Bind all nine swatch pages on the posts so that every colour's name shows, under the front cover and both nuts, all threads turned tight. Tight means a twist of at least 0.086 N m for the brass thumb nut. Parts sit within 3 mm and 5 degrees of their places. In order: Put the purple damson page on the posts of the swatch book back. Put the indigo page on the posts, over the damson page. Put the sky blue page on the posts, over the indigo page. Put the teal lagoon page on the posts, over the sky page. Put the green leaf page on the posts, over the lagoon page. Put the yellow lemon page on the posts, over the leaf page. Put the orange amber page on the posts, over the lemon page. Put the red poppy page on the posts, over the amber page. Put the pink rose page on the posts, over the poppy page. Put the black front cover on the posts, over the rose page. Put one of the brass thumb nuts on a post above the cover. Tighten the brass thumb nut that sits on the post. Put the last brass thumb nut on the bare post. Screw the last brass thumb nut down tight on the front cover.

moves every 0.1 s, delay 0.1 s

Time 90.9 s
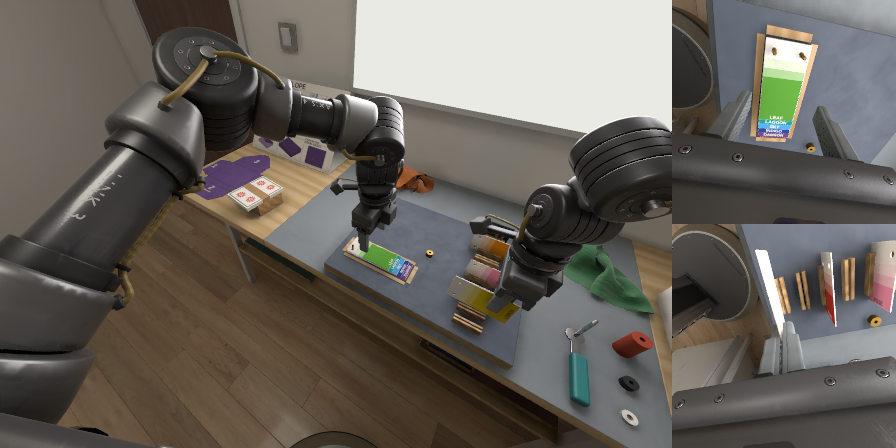C544 R567607308494600494557508581001e623516285 L520613354511599511560484579072e457523328

R482493528481511519500 L536472472519511482500
R481494528480511519500 L535472470519512481500
R481493528481511519500 L534474472517511482500
R481494528481511518500 L533479477516510484500
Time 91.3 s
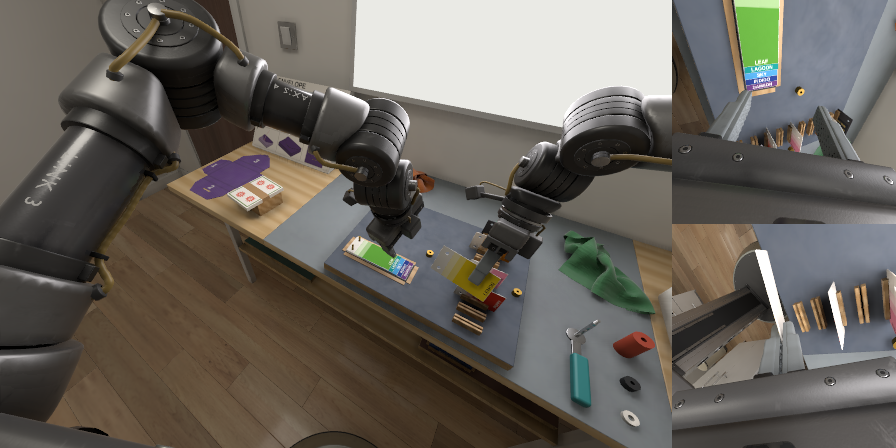C544 R560602318467590471562543566001e621522289 L534602342538586533562450560072e452516326

R485494525484509515500 L529489486512507488500
R489496518488507511500 L521502497506504494500
R494497510493504507500 L512507503
R497499504
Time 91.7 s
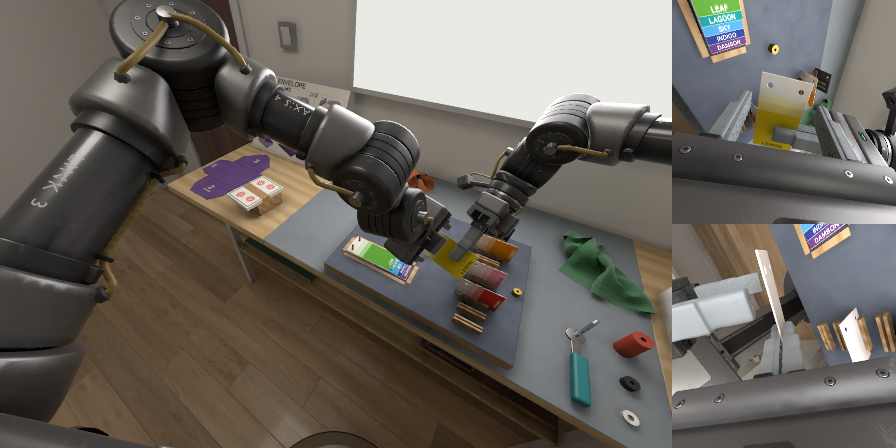C544 R554599328445572458557569545001e615530297 L546597336555572542558431543072e455517326

hold
hold
hold
L501503502
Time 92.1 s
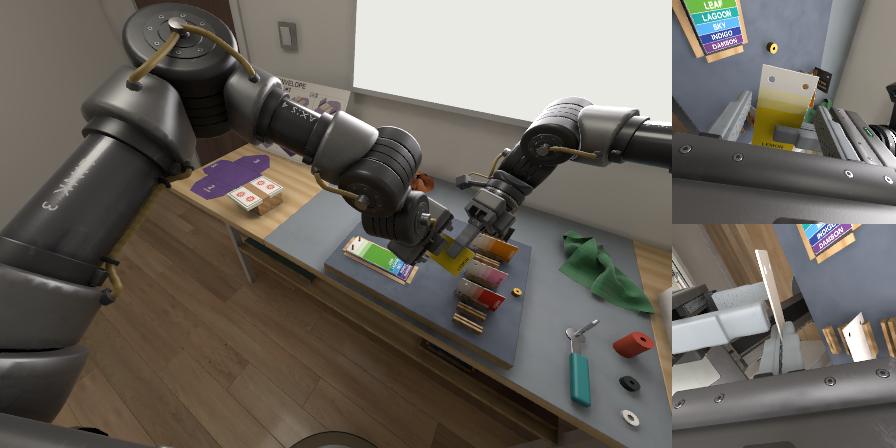C544 R553599329443570457556572542001e614531298 L547598337556572541558431543072e456519327

L502505504501500500482e503502500
Le502501500
hold
hold
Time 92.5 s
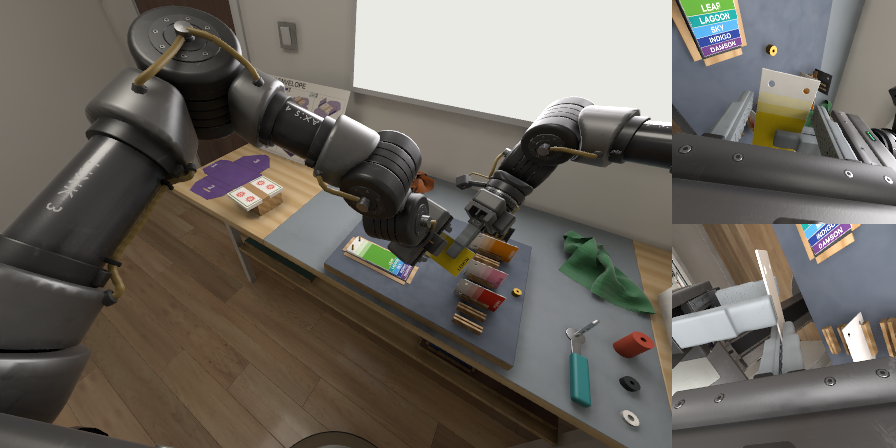C544 R553599329443570457556572542001e614531298 L548599338556572542558430543061e457519326

R499500499500500500517
R500500500
L500500500500500500496
hold
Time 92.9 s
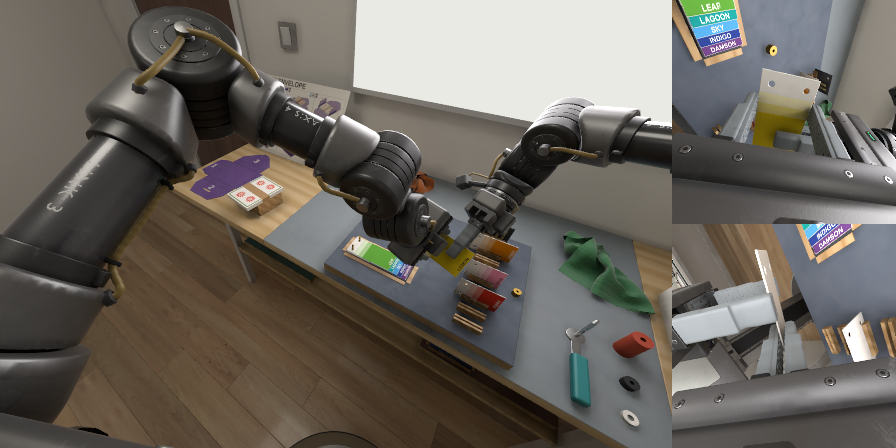C544 R553599329443570457556572542012e614531298 L548599338556572542558430542058e457520327

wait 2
R500499500
R504494503
R511488507 L499500500499500500500
R522484514503499498500 L494503503497498502500
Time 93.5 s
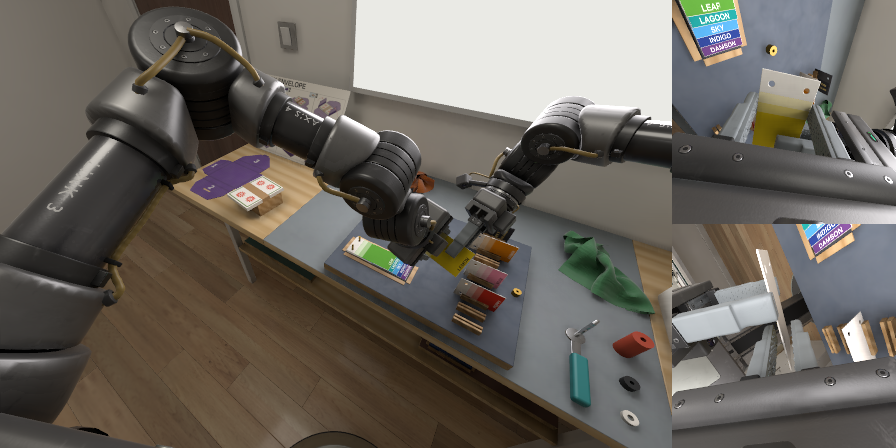C544 R554598329443570457556572542018e614530298 L548599338556572542558430542058e457520327

R532485519506497494500 L487507508494496505500
R541497521512493488500 L477513516489494510500
R546510522517490484500 L469517521485491515500
R550518522519489481500e493487498 L463520524482490517500e498499500
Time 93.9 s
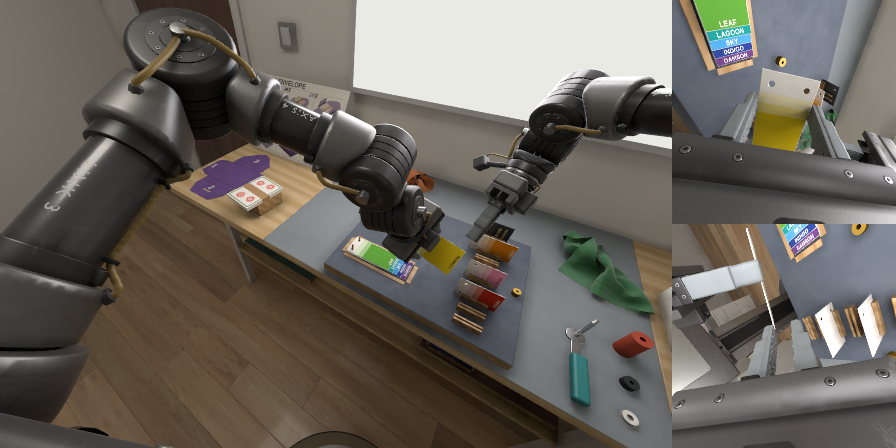C544 R566594336450578461559563551018e607520299 L543602341548579538560439551058e455520327

R551519522520489480500e502495497 L462520524481489518500e502502500
R552519522520488480500e510500494 L461520525481488519500e508507500
R550518523520488481500e516505493 L461520524481488519500e515511499
R545521521518490483500e519510492 L464521521483490517500
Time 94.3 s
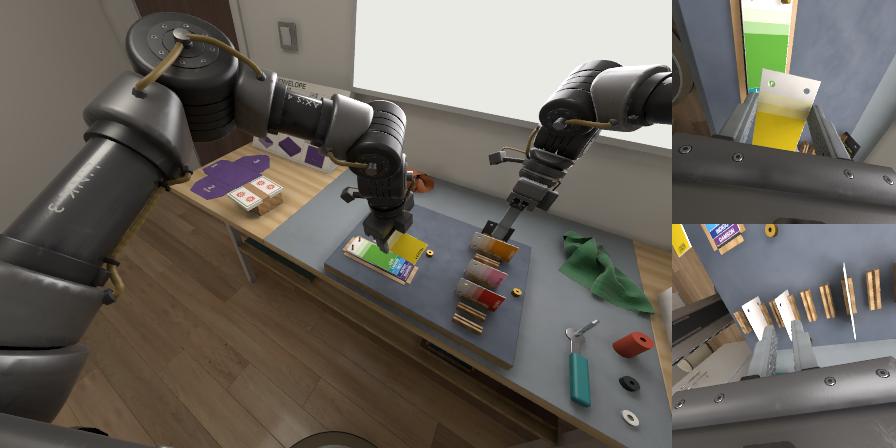C544 R586601346478595480561530573018e607516297 L527611351521596520562471573058e455521328

R538524517516491485500e520514493 L469521518485491514500
R524525511510494490500e515517497 L481521511491495509500
R510521505 L492518505496498504500
R501513501 L497511501
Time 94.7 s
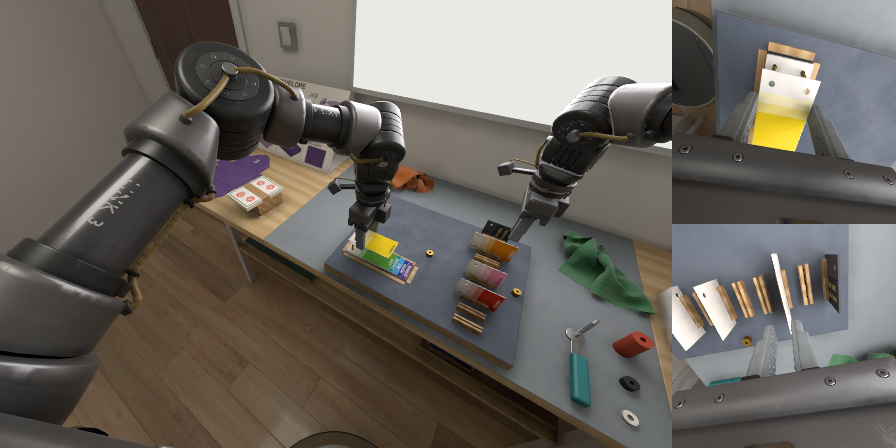C544 R601610353499600499555502584018e614521295 L515619358501600501555499583058e463528327

R499504500501500499500 L499503500
L500500499501500500500
hold
hold
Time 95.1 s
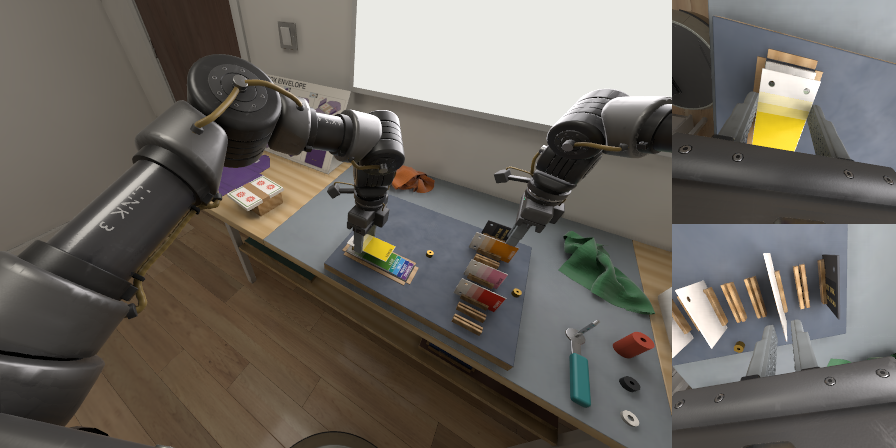C544 R602613353500600500554500584018e615524295 L514622359500600500555500583058e464530328

R500506500 L500503500
R500511499 L499507500
R500519499e505518503 L499510500
R500523499 L499511501
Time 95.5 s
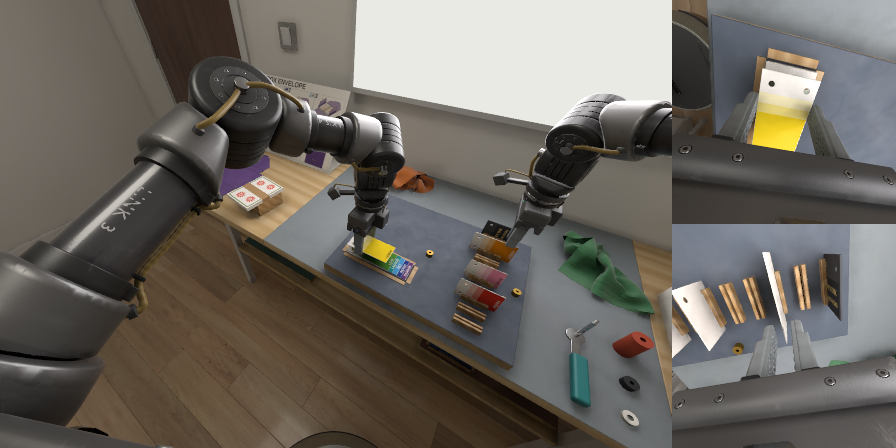C544 R602616353500600500554500584018e615525296 L514623358500600500555500583058e464531328

R500522499 L500510501
R500515500 L500510500500500500505
R499507500
L499502499
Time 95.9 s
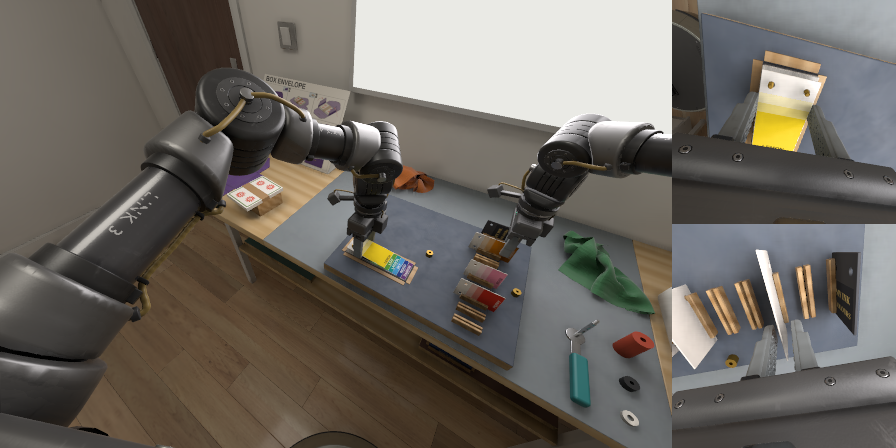C544 R602624353500600500555500584018e616532296 L514628359500600500555500583058e464534328

hold
R500500500
hold
hold
hold
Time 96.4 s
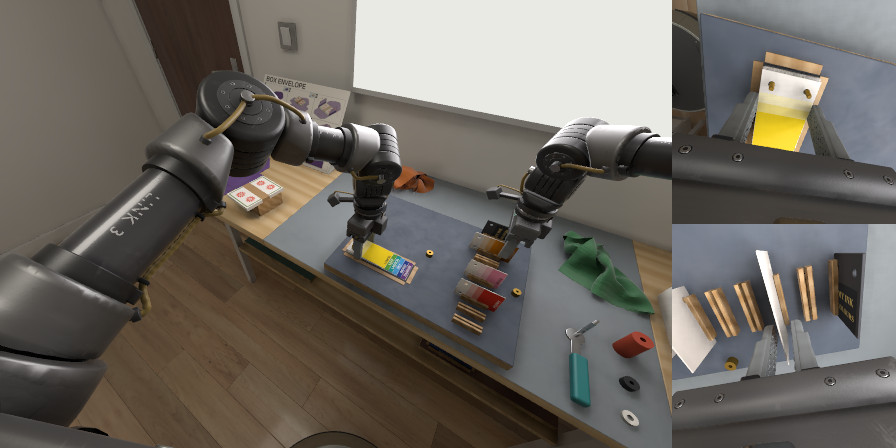C544 R602624353500600500555500584018e616532297 L514628359500600500555500583057e464534329

R500499500500500500482 L500500500500500501514
hold
R500500500
hold
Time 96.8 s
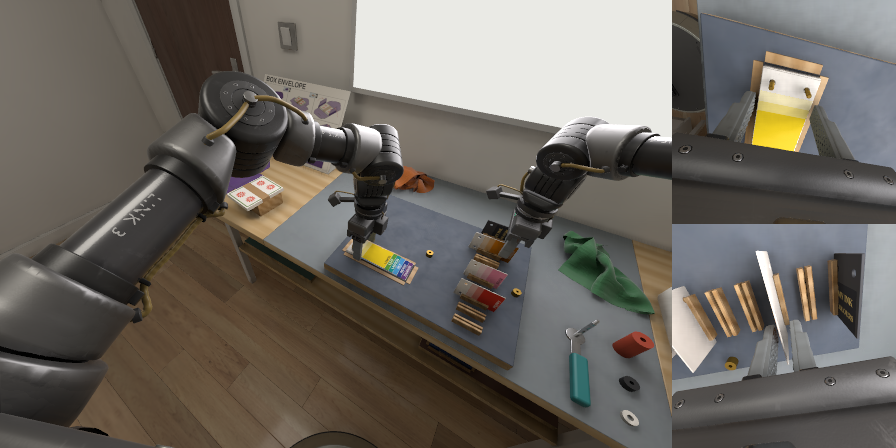C544 R602624353500600500555500584008e616532297 L514628359500600500555500583071e465534328

hold
hold
R500495500 L500495500
R500487500 L500488500
R499474499 L502477498501500498500
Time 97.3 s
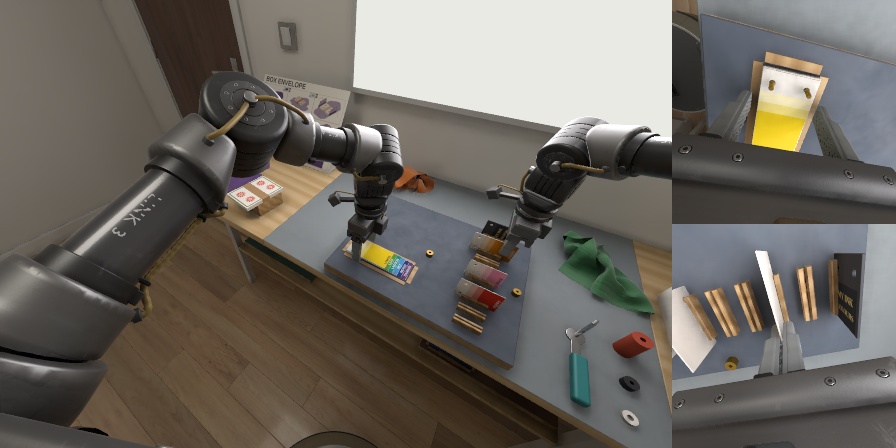C544 R602624353500600500555500584001e616532297 L514628359499600500555500583071e465534328

R497458498499501501500 L507466494504502496500
R488455494496503504500 L515462487509505492500
R474463487491505509500 L524467479514508487500
R459478479486507513500e486489505 L530473475517510483500e476478499
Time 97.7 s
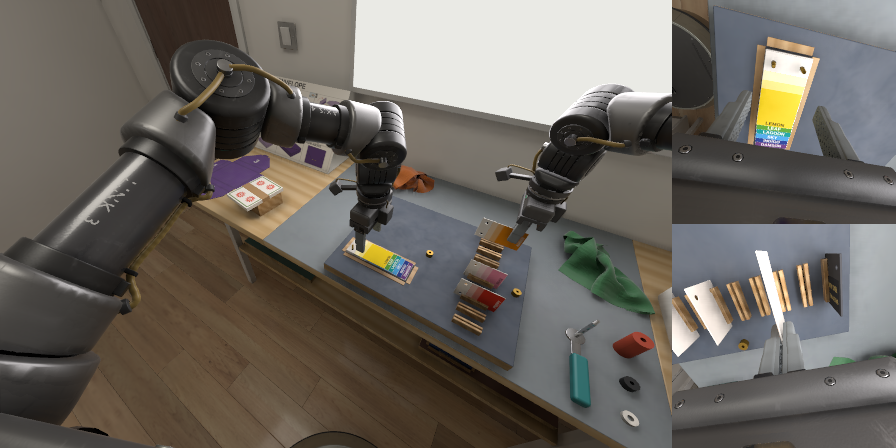C544 R600610352497600498556503583001e615524295 L517616356505600506557492581071e460525328

R448488475482510517500e485492507 L534474473518511482500
R443493472480511518500 L535473472518512482500
R442493471479511519500e496508506 L535472470518512482500
R442494471479511519500e502516505 L535475472517511482500
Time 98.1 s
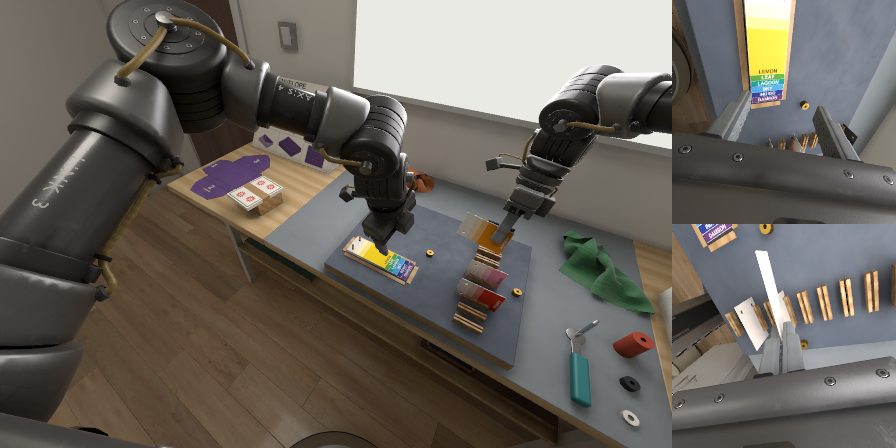C544 R581603342475594478562533571001e610521297 L531604346531591528563458566071e453517327

R443494473480511519500e509524503 L534480476516510484500
R451494478483510517500 L529490485512507488500
R466495484488507513500 L520502497507504494500
R480497490492505508500 L512507504
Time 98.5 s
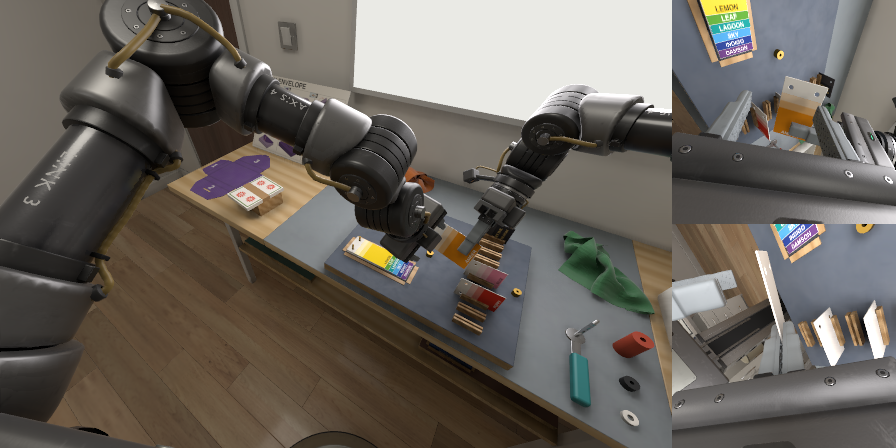C544 R558600331449576460559564549001e613529299 L544596336554574541558432545071e455516326

R491499496 L505506504
hold
hold
hold
